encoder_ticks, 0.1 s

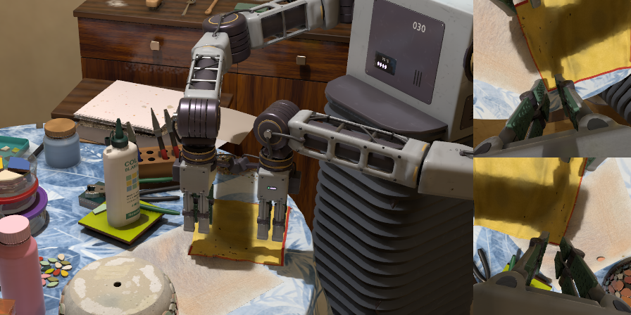R joints 81 10 -84 64 80 -90 -81, 655 15 834, -1 0 -100, 71 71 -1, 22. L joints 76 39 -82 102 79 -92 17, 548 117 837, 0 0 -100, -70 -71 0, 22. Torso joints 255. Camera 1283 1019 1659, -50 -71 -50, -82 57 3
2967,2163,1090,2777,2958,1024,1122,22,2914,2493,1121,3207,2949,1003,2245,22,255

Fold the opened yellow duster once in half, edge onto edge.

2947,2135,1079,2734,2939,1051,1089,22,2889,2505,1109,3208,2922,1029,2256,22,255
